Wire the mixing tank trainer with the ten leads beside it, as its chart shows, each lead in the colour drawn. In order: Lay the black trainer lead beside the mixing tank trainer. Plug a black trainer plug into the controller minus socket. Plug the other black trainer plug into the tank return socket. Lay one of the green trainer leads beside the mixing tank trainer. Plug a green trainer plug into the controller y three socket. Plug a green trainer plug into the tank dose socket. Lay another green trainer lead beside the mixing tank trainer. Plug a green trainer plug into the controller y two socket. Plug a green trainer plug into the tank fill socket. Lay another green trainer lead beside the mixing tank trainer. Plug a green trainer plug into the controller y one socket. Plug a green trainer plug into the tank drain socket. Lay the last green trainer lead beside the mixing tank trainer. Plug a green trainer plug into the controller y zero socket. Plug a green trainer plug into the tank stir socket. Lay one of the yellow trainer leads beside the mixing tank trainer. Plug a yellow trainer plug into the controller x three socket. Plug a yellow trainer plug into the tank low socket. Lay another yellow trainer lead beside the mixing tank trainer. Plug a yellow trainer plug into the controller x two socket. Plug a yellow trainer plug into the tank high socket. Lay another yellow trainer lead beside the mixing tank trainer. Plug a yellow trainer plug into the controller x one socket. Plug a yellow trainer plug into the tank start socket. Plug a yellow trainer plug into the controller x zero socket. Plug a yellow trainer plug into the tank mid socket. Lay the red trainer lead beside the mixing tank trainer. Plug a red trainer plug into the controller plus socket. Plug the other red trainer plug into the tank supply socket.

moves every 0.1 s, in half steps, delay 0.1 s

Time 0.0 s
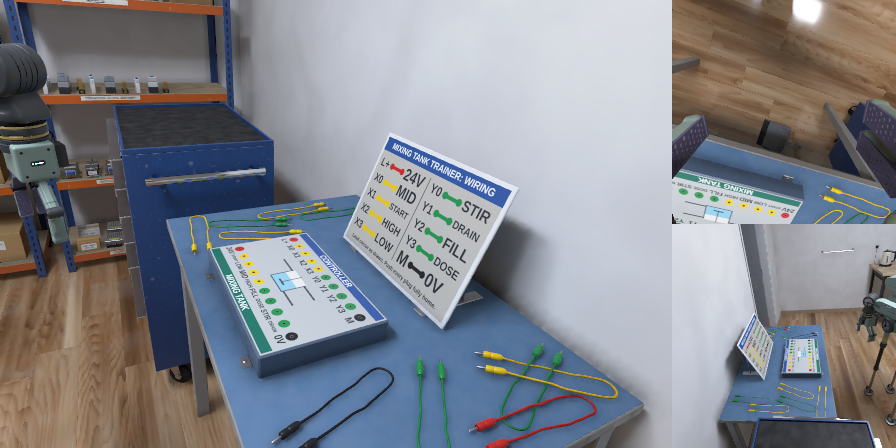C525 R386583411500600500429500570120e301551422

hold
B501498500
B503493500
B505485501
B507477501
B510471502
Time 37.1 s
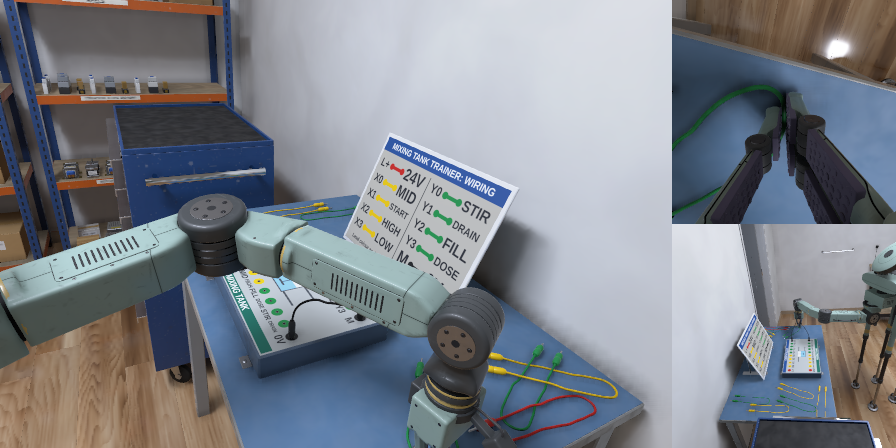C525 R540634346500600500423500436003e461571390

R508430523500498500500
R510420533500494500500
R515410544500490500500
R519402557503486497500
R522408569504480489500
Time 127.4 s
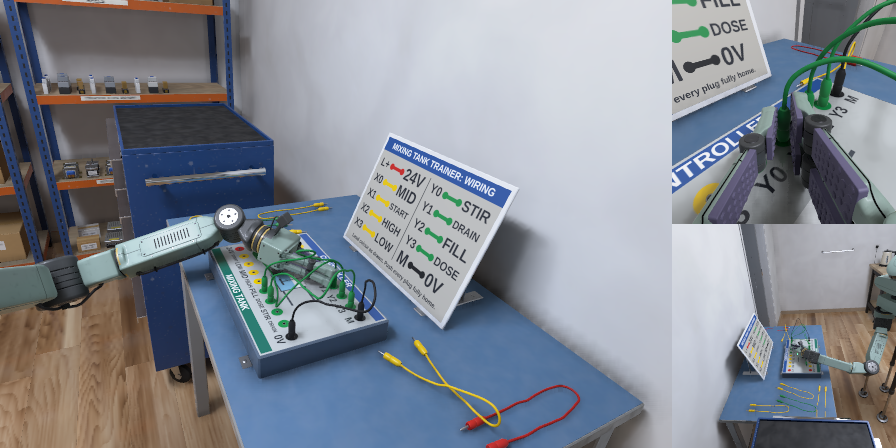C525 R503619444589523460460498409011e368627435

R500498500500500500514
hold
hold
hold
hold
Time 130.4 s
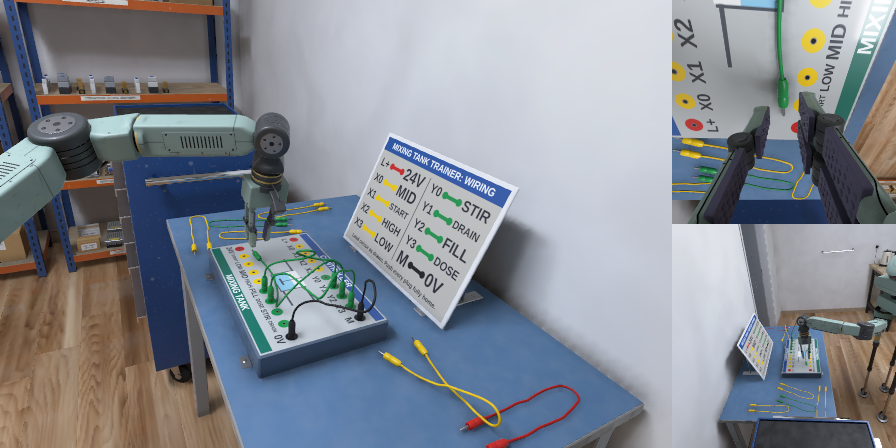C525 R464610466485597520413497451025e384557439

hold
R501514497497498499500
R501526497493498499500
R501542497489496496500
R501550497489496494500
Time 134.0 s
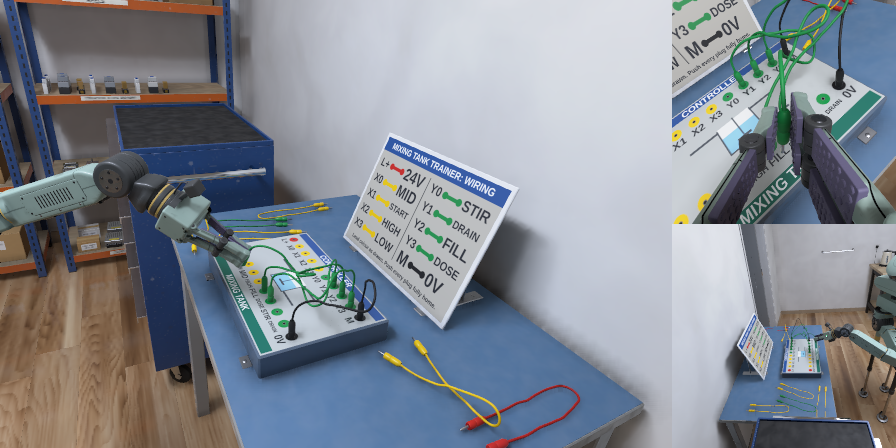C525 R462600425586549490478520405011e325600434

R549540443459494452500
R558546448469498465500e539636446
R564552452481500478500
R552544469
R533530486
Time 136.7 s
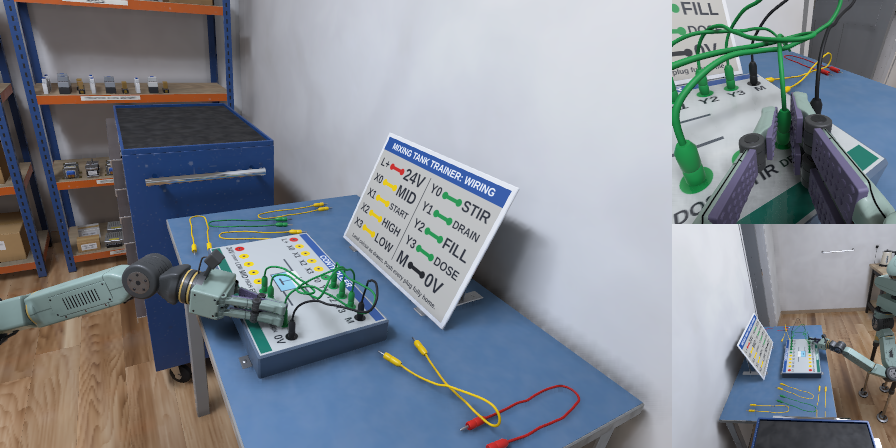C525 R480619411598515485485497401011e335642418

R500500500499502503500
R500498500498500501500
R500498500500500500514
hold
hold
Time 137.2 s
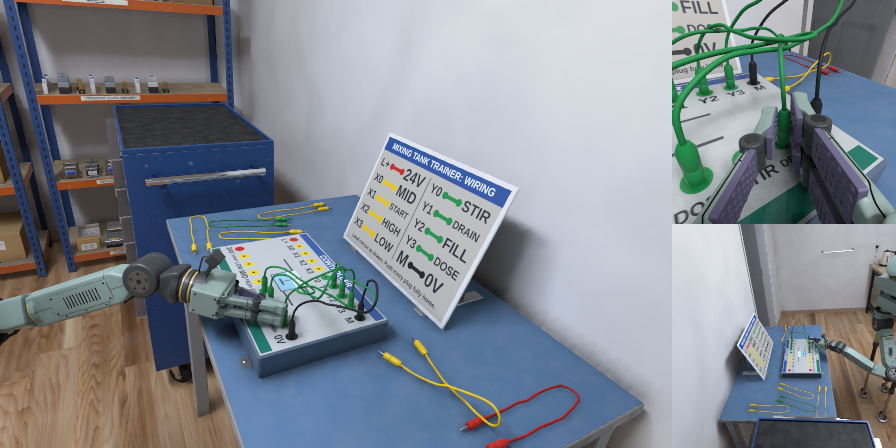C525 R480619411598515484484497401011e335642418

hold
hold
hold
hold
hold
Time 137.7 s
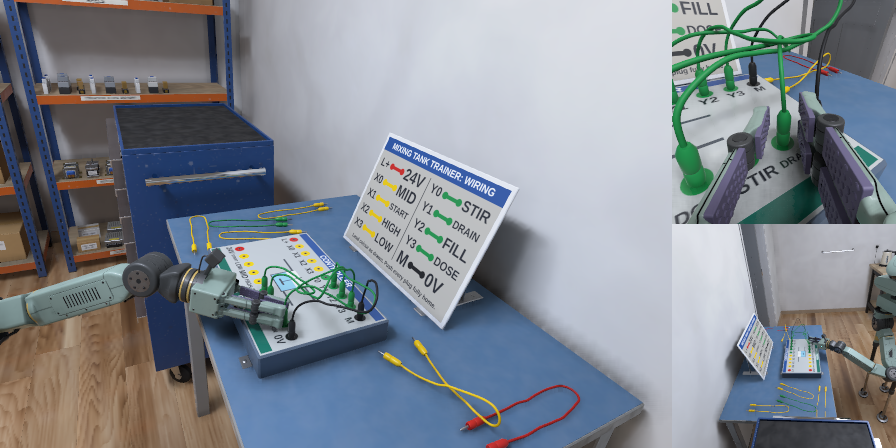C525 R480619411598515484484497401025e335641418

R498500501
R484498503
R465492509
R438484532500500504500
R418476556501500513500
R413470580501500532500
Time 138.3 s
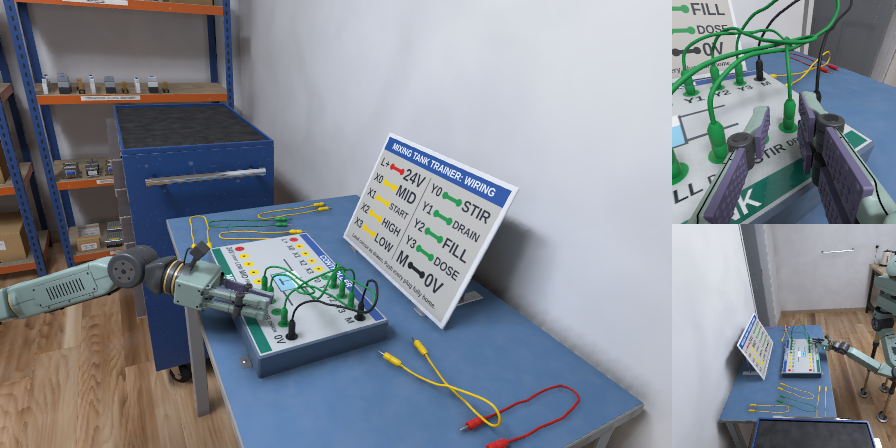C525 R470617415597517484485496401025e328638417

R414468597501498552500
R418474606501496563500
R418480611503496566500
R418492612504496568500
R416500613505494570500
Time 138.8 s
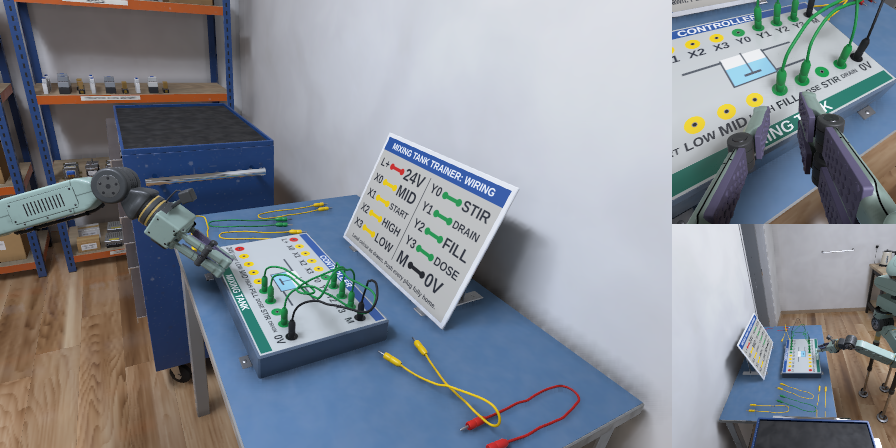C525 R447611441578561487491491401025e315604427

R418508611506492569500
R416512613509490570500
R415518616509490570500
R416520613509490570500
R420518607509490561500
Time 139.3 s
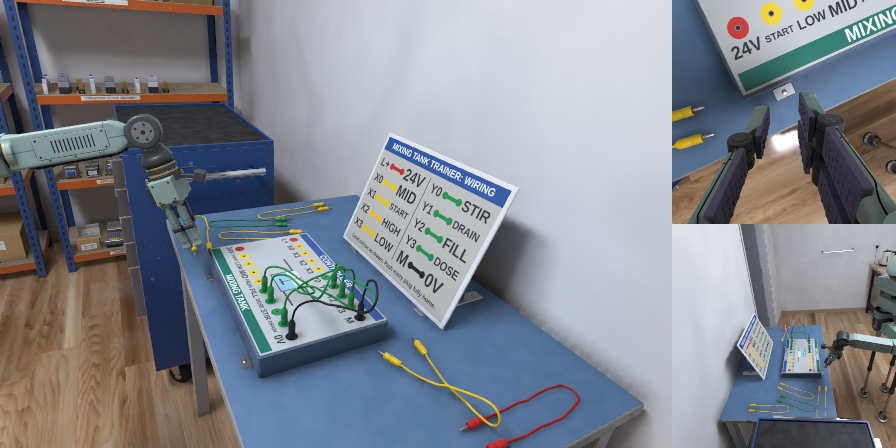C525 R425614470529596495503493400025e325572434

R428514595510492548500
R445512570508496527500
R465508546
R484504522502500504500
hold
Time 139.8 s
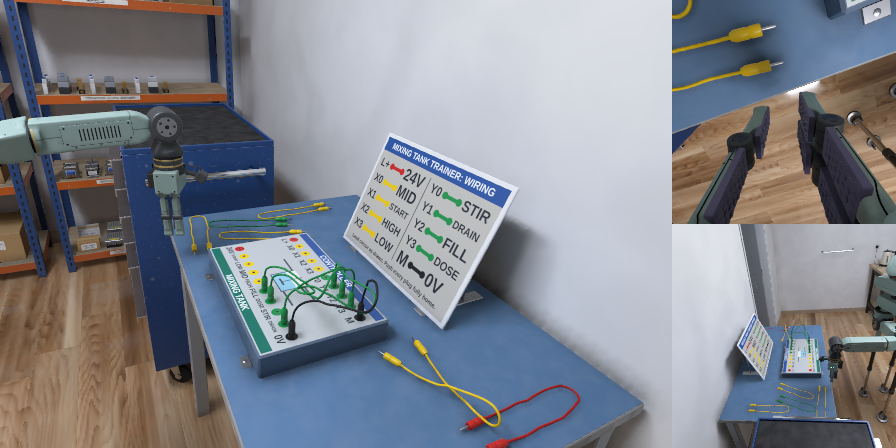C525 R410617488501600499509499400025e335563437

hold
hold
B501500500
B508503500
R500502500 B520509500
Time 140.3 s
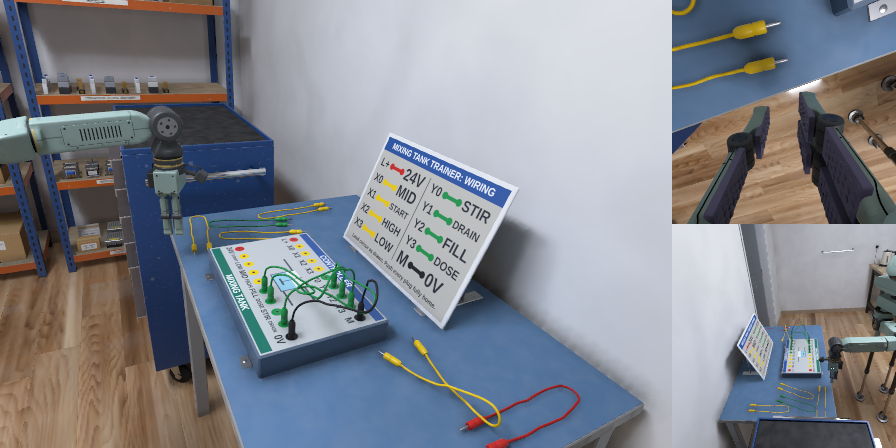C525 R410617489500600500509500400025e336563437

B533516500
B545521500
B552524501
B555525501
B553525500
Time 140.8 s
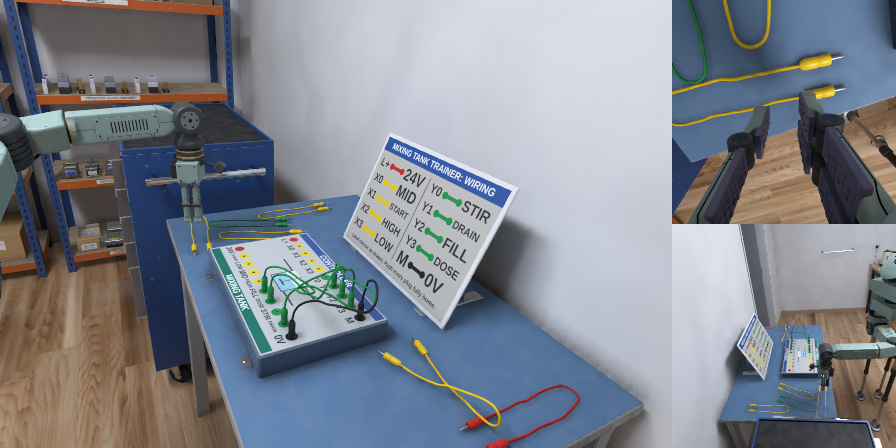C525 R417618511500600500509500400025e342563456

B547522500
B538517500
B525511500
B511505500
hold
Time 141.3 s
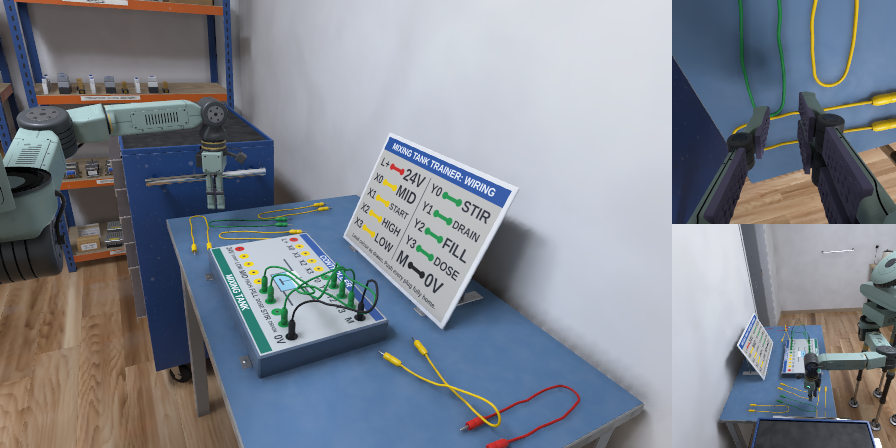C525 R425618531500600499509499400025e351563479

hold
hold
hold
hold
hold
R499512498
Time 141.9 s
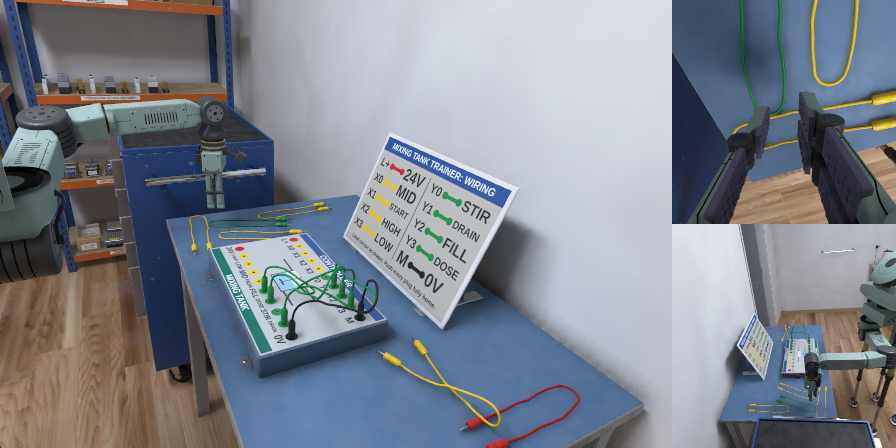C525 R425618531500600500509500400025e351563480

R501524497500500500492
R501530497
R501526497
R499516498
R498506501
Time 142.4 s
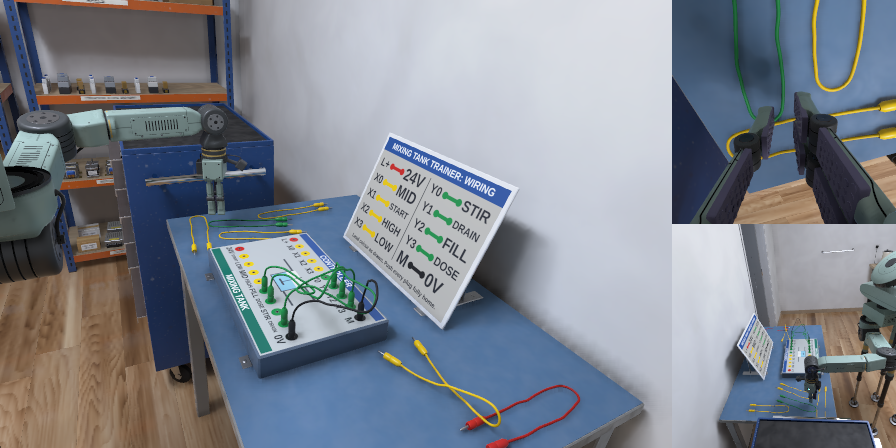C525 R425623531500600500509500400017e350565480

hold
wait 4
R499500498
hold
hold
hold
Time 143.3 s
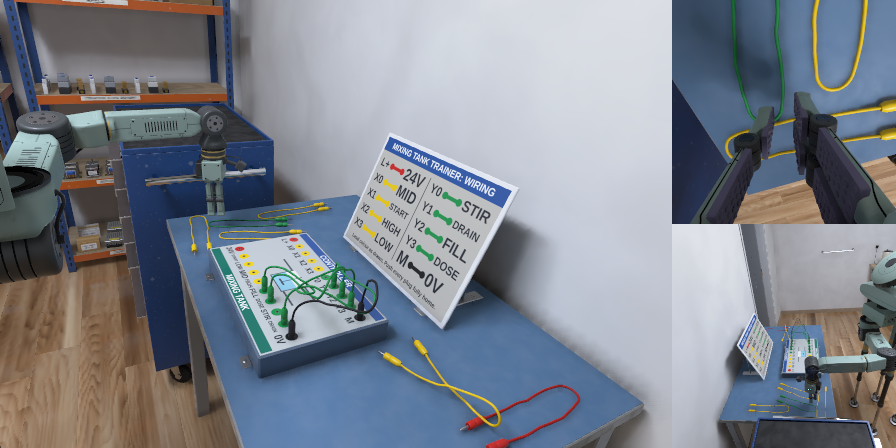C525 R424624531500600500509500400017e350566480

R503510501
R503524501501498502500
R505542502
R505550502
R503544501502500499500
R500530500
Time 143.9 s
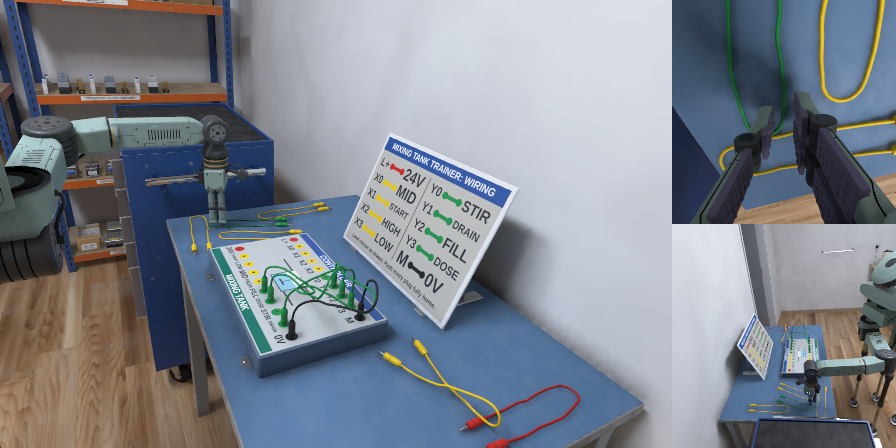C525 R425630531499600500510500400017e351569481

R499514498
R500504500500500500483
hold
hold
hold
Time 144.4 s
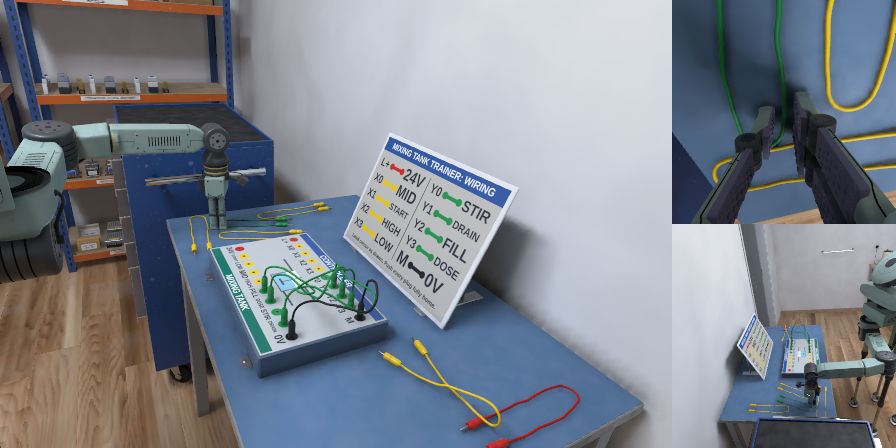C525 R425635531500600500510500400014e350571481

hold
hold
hold
hold
hold
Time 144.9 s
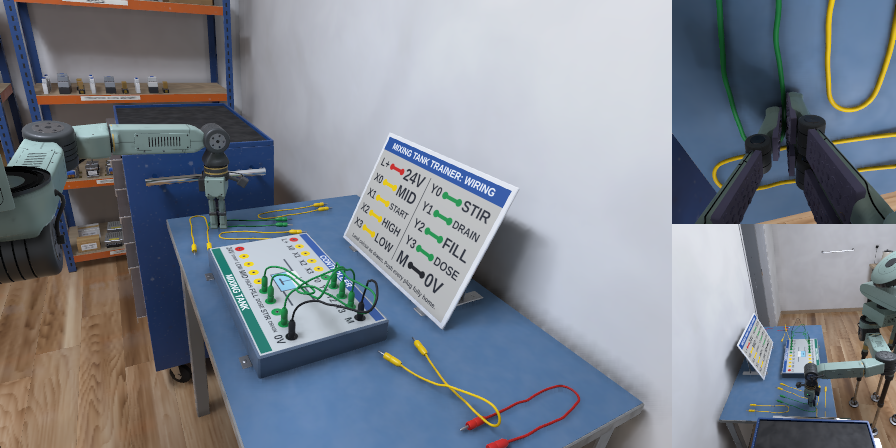C525 R425635531500600500510501400003e350571481

hold
hold
R503492501
R507480501
R512462503
R517446504
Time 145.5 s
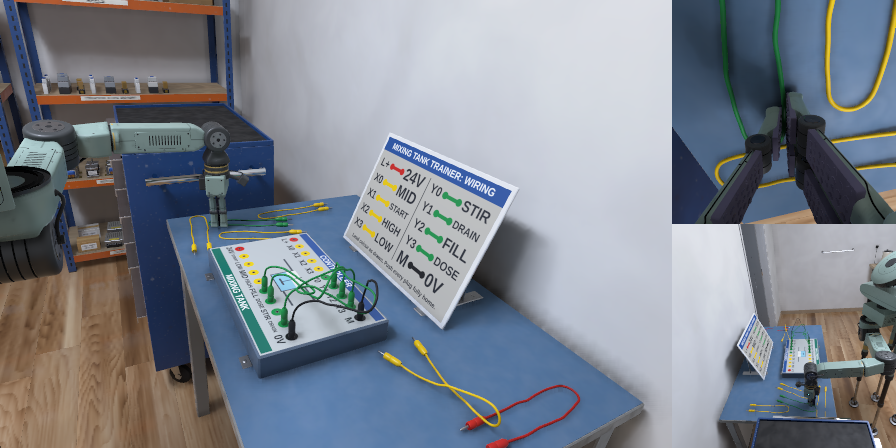C525 R426633532500600501510501400003e351570481

R527432508
R542422510500498500500
R558416514500496500500
R573414516501494497500
R582410518502492495500
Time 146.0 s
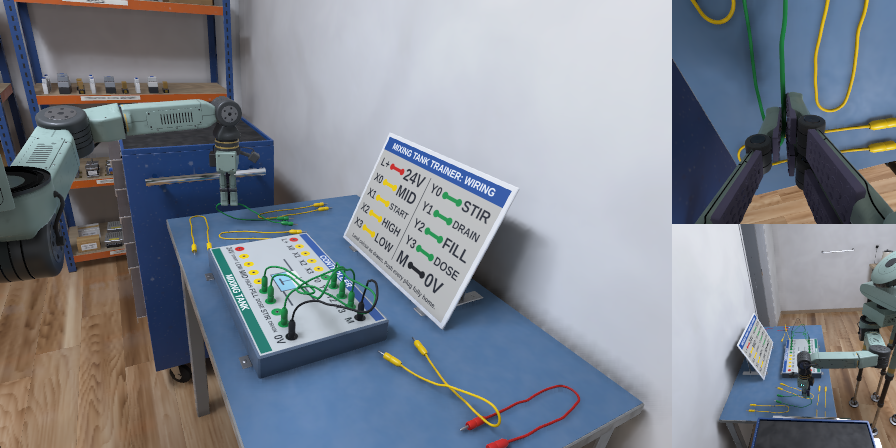C525 R435615534500600500511500401003e361562483

R586408521505490491500
R581406519508490488500
R573402516508490483500
R559398509509492481500
R546396500510492478500
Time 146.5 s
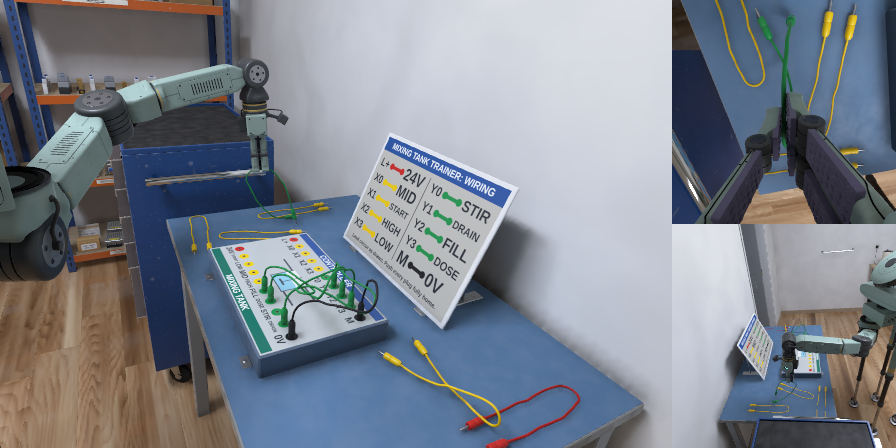C525 R454593539507600503519502402003e382553482

R523394479510492478500
R506394460508490479500
R491408439504490485500e449474488
R482422425500492489500e449482489
R475436408498492495500e443480484
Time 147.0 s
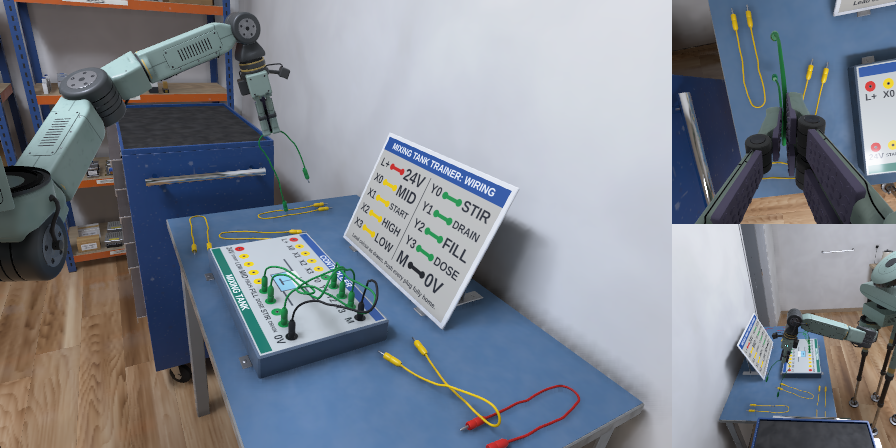C525 R462563531525596514529506404003e378543478

R469448389497492497500e442490488
R468468377497492497500e441500491
R470488378495492498500
R481512377494492501500
R496530382494494501500
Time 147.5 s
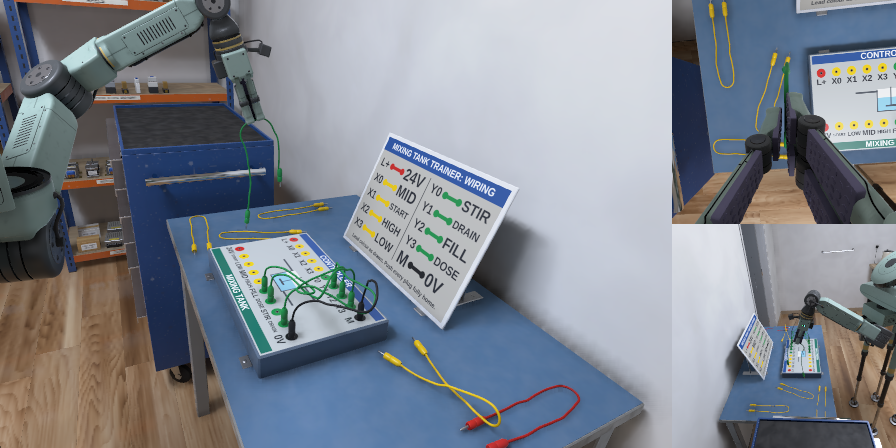C525 R455551503528595515536504407003e362540474

R509540380494494501500e487508501
R515542380493492503500e508518514
R527550383493492505500e531510515
R540562388493494505500e553512521
R548566391492498508500e572512521
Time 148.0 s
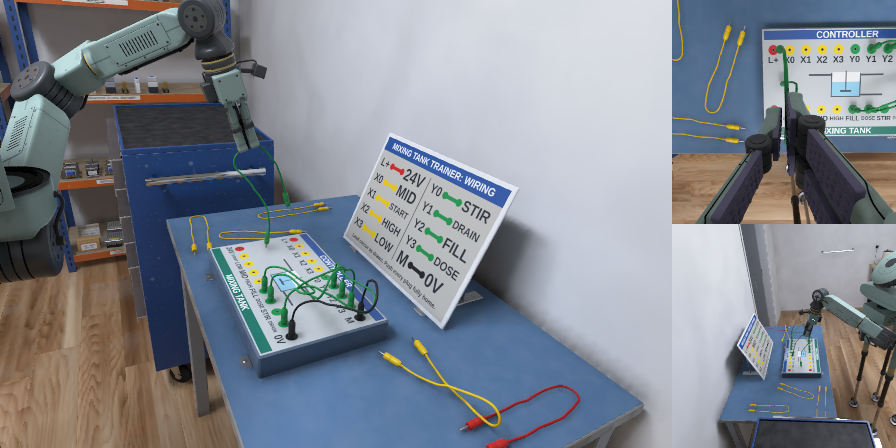C525 R457559474527595514542501409003e360541474

R552566390491500510500e588508516
R553568392492500512500e605516515
R551570397492500512500e606514508
R548578405491500515500e606520503
R544584411492500517500e613538503
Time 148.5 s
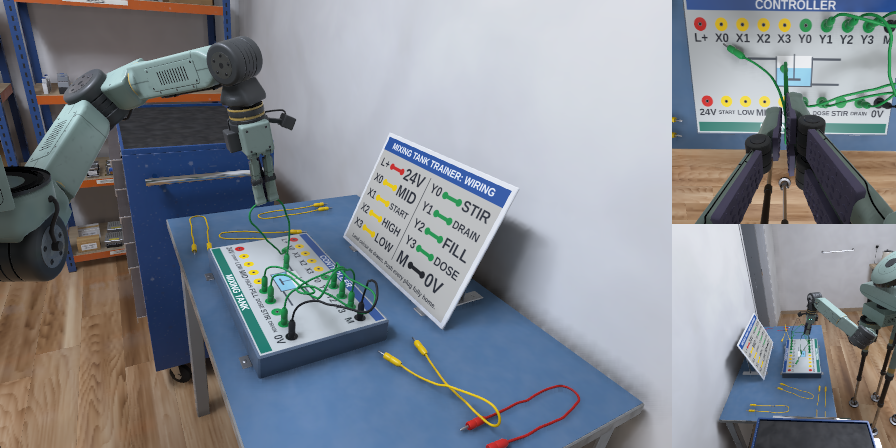C525 R470577446518598509544500410003e384544478

R542592416492500517500e607542499
R539592424491500515500e592534490
R530580439494500511500
R523568453496500506500
R519556463497500503500
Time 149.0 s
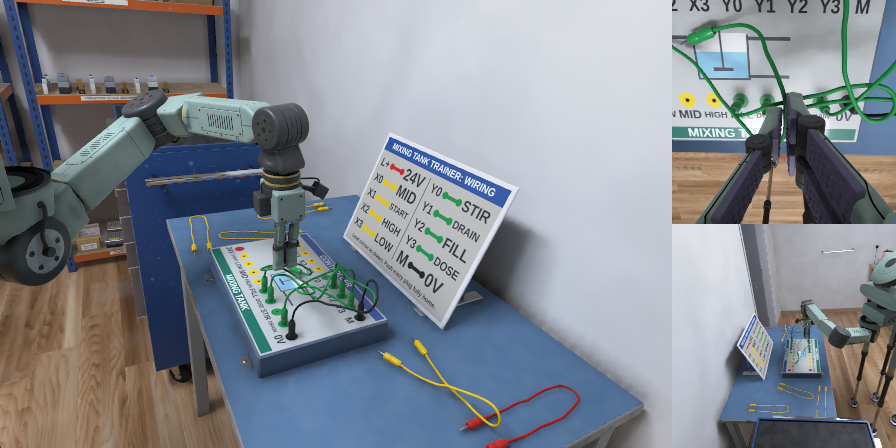C525 R482602423502600502544501410003e410552477

R515546469
R511532480498500501500
R506518489497502499522
R502510495
R501504497500500500500
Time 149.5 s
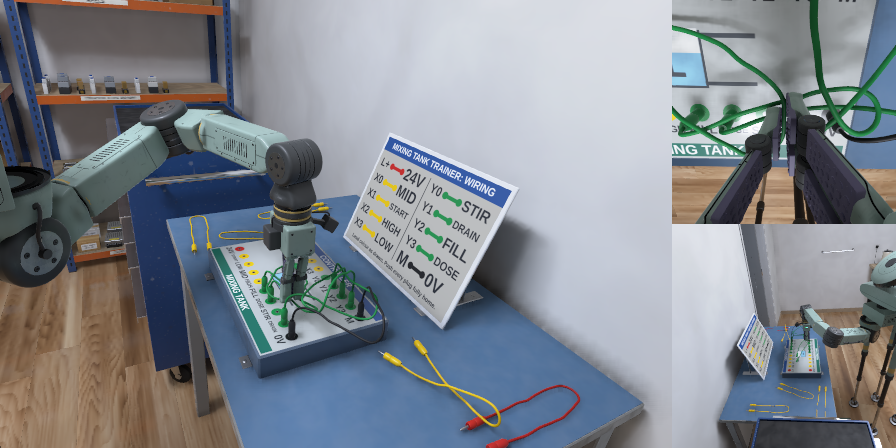C525 R486612416500600500544500410004e418556475

hold
hold
hold
hold
hold
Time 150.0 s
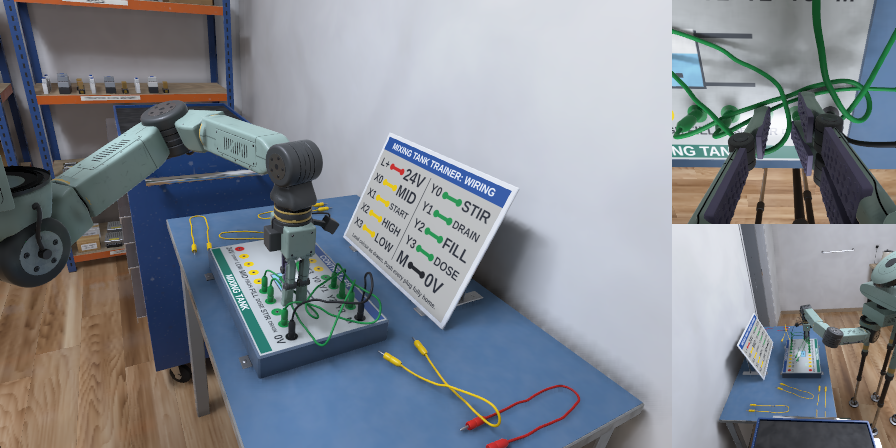C525 R486613416500600500544500410024e418556475

hold
hold
hold
hold
hold
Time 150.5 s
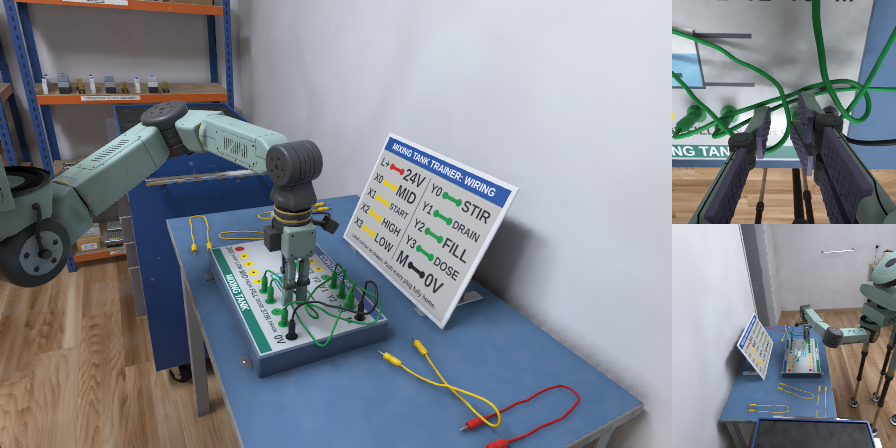C525 R486613416500600500544500410023e418556475

hold
hold
R498488501
R498468501500502500500
R502438504500510500500
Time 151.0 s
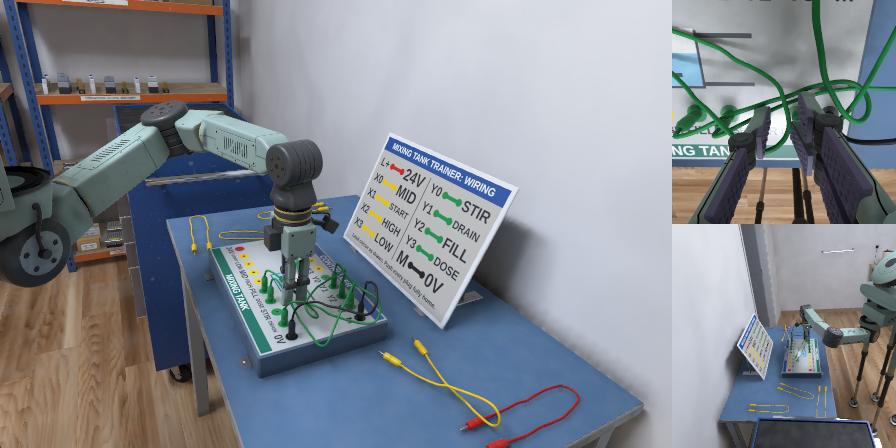C525 R486612416500600500544500410024e418555475

R503416507503520503500
R501420513507538506500
R502434523508554508500
R502458540507562510500
R504474555507566510500
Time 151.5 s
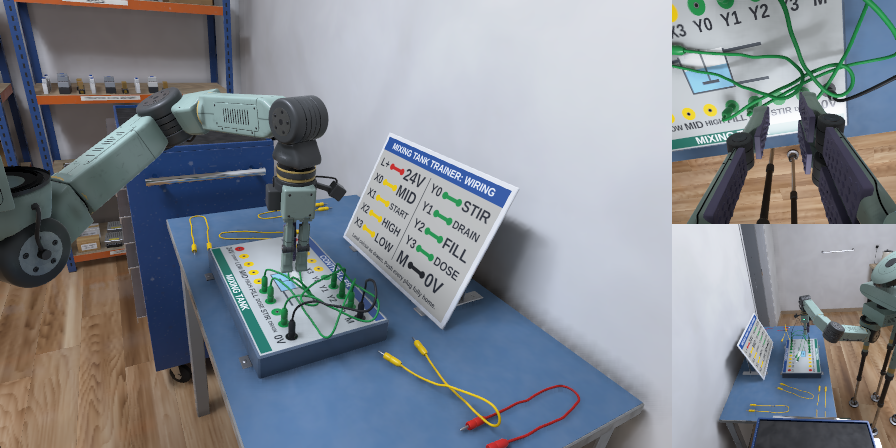C525 R486594418497600504520504402025e418549472

R505490561507564512500
R506496563506564513500e493498503
R506502563504564514500e490494502
R505508566505564515500e492502506
R503518562505562515500e490494502
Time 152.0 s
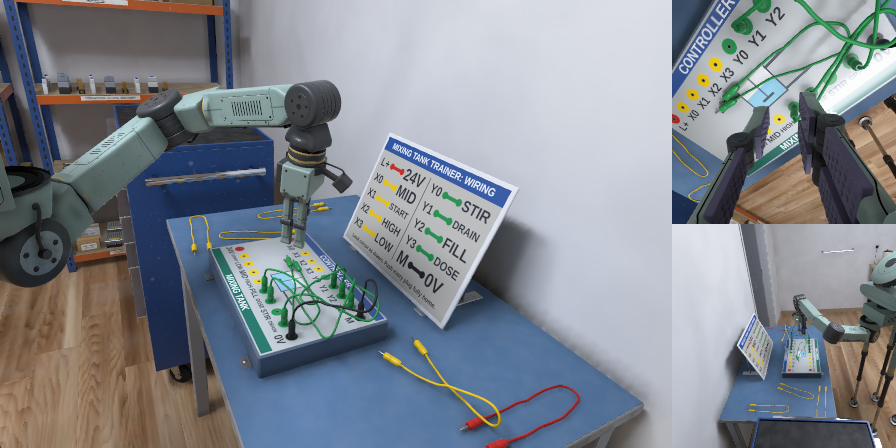C525 R487590434491599512461507408025e418550473

R504524559503562516500e490496502
R504532555501562517500
R504544549501562517500e499514507
R503558542501554517500e495504504
R503562536501542513500e496510506
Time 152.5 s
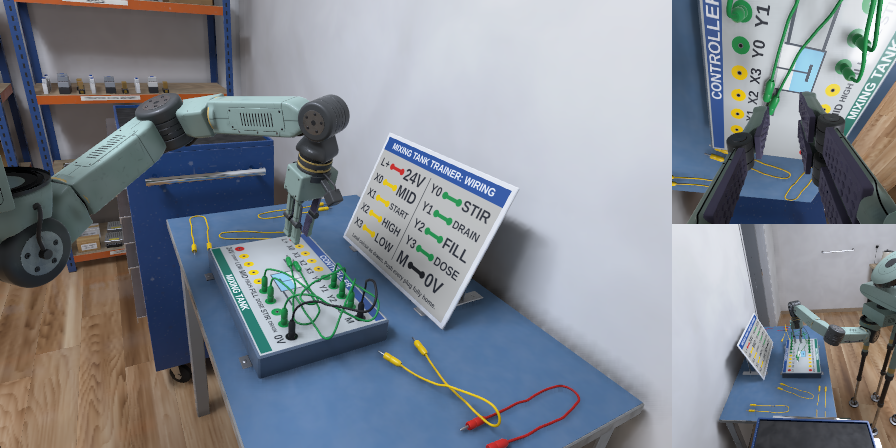C525 R488598449485597520417498444025e416552475

R502554523501524506500
R500540511
R499522503
hold
R500500500
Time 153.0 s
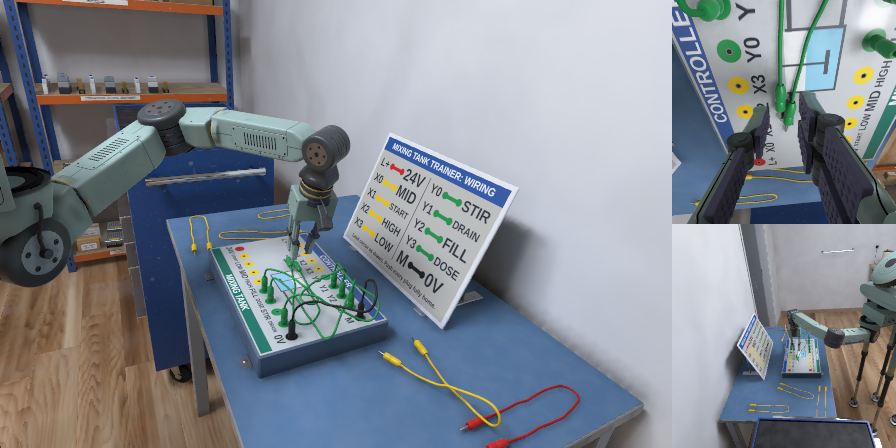C525 R488610455483596524408493462025e416555476

hold
R500500500500500500494
R501502502499500492500
R500506504496502482500
R499512507495504465500
R499518512494506450500
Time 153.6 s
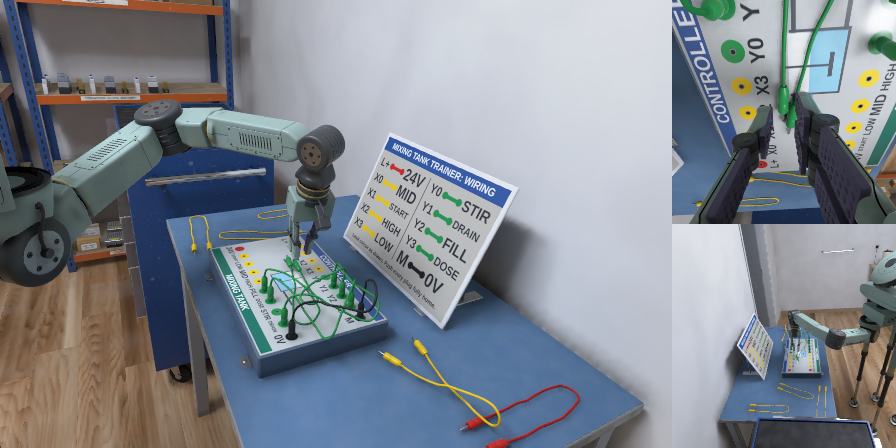C525 R488611455489597523408499462019e412556478

R499522513490508443500
R499520512491508445500
R499514507492506458500
R500510504494504472500
R501514502
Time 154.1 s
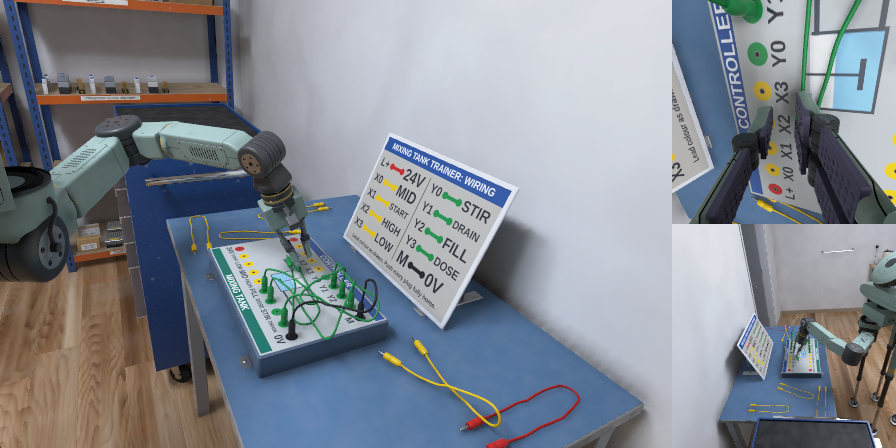C525 R488615458533593517414537466019e386568486

R500520500
R500516500
hold
R493504499
R488506497
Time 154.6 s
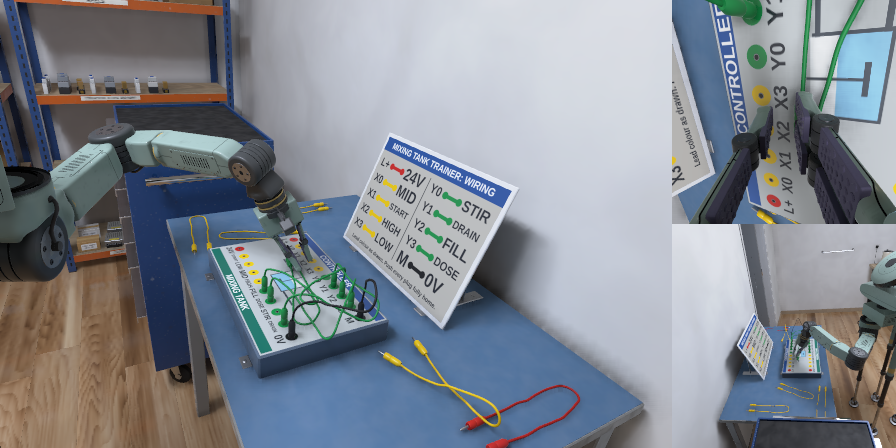C525 R488618458539591516416542467019e383572487

R487508495499498513500
R491510495500496530500
R500510496503496547500
R507508495504496555500e611462475
R510510493503498557500
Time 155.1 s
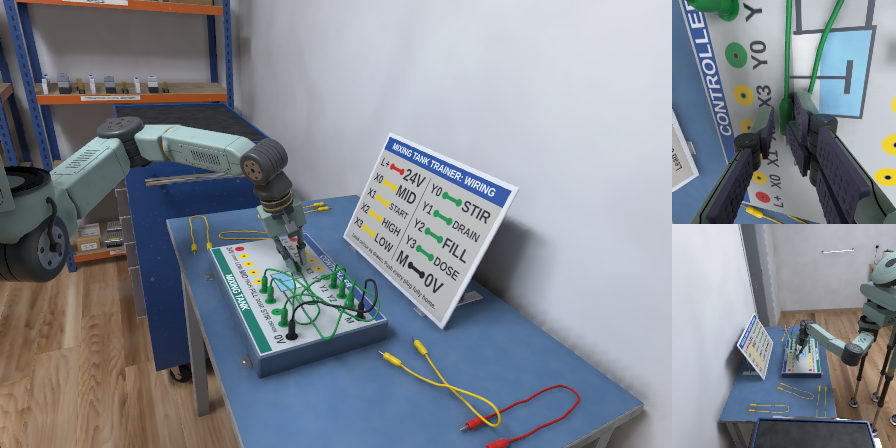C525 R486620457521596517410526465017e391566486

R510512493504498553500
R507508495502498534500
R503506497501498513480
R500504500501500502500
hold
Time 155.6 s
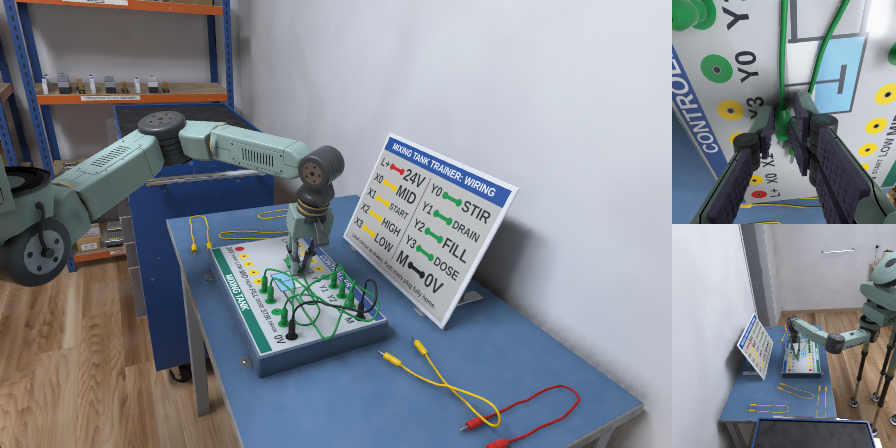C525 R488621456485597518407493464018e413562479

hold
hold
hold
hold
hold
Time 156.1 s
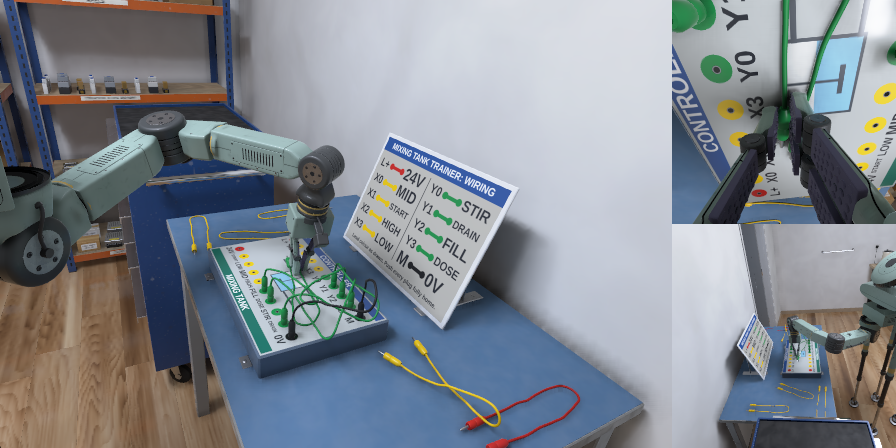C525 R488621456485597519407493464010e414562479

hold
hold
R501504502
R501494502
R501480502498498496500
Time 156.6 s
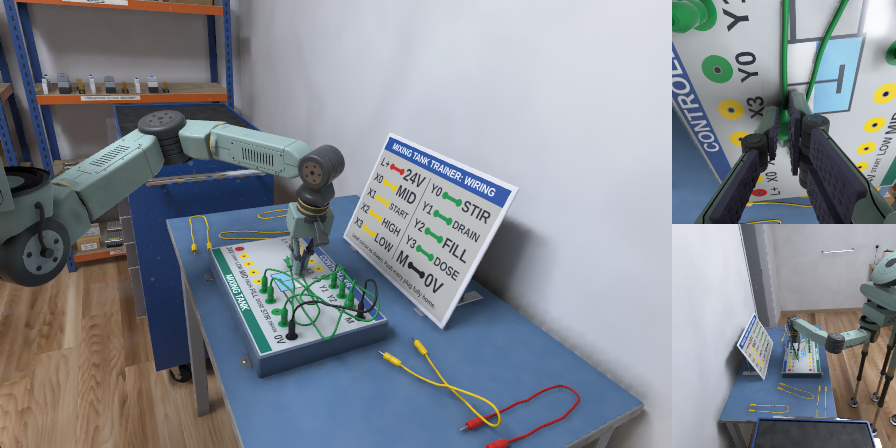C525 R488620455485597519407492464007e414562479

R499472503498490481500
R498468501497486473500
R497480499498490481500
hold
hold
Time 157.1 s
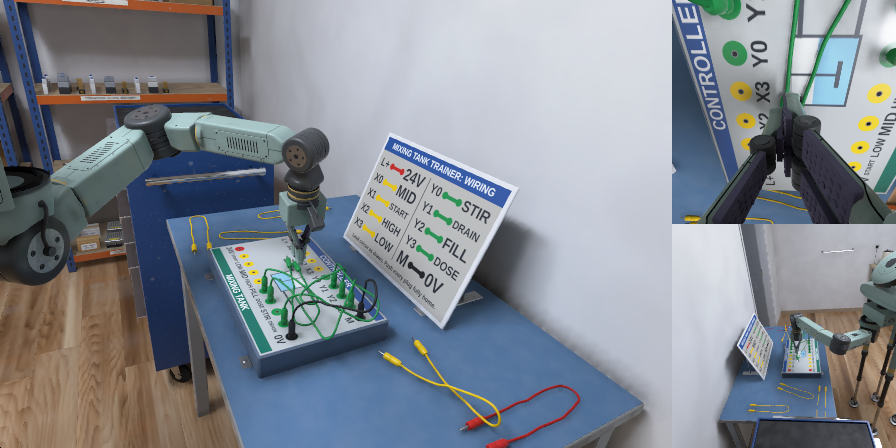C525 R488614456497599517410505457000e406560481

hold
R496496502500508504500
R492494506500516509525
R487490510499528513500
R484488514499536518500
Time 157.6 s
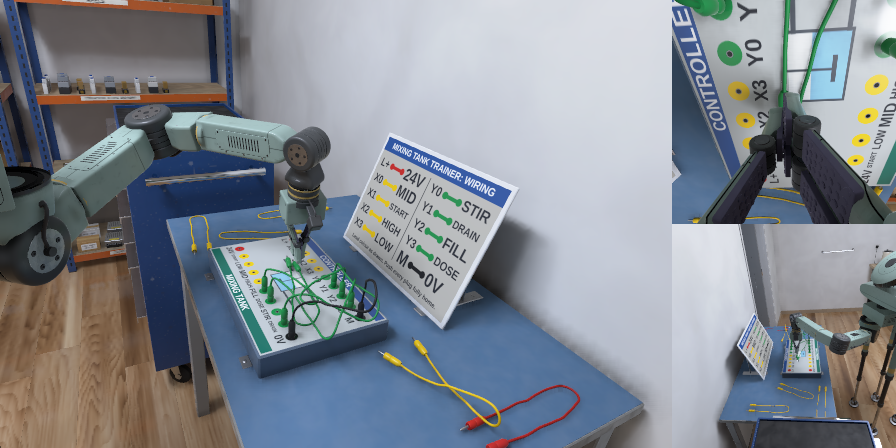C525 R487614456494598517407501464000e407559481

R479484516499528513500
R477484517
R483490512501502502500
hold
hold
